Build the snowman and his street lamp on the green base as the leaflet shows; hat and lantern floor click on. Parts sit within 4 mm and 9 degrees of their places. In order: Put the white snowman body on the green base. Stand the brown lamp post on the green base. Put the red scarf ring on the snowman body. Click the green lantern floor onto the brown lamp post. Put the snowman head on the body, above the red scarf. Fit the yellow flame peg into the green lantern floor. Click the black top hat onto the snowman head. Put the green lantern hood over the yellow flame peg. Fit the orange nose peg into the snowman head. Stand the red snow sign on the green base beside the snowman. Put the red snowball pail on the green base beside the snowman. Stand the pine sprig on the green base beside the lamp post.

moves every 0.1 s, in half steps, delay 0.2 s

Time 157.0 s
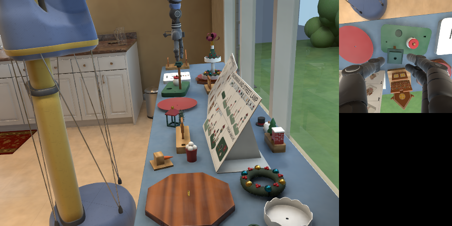C520 R509580728500600503518497598055t500461677i515538678m485538678e533453629

R497498500
hold
R502490487t500492500i500508500m500508500
R511478464500502500500e505484459
R523466435500504500500e507478425
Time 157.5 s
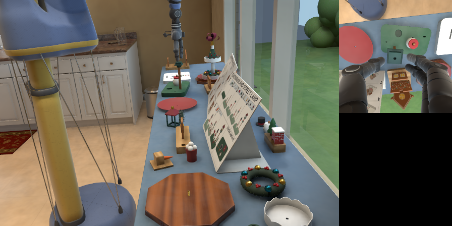C520 R509580728500600503518497598055t500461677i515538678m485538678e533453629

R537458411500506500500e505472401
R548454396500508500500i500501500m500501500
R552452395500510500500
R556454396498510501500e490480384
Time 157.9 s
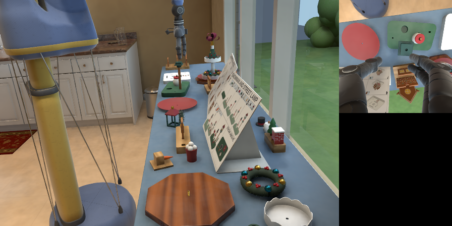C520 R513575718501600504520496598069t500454677i515545678m485545678e534447614

R560458398497510500500e484474392
R566458401497510500500e481480395
R568458404497510500500e478486398
R575460406497512500500e476486407
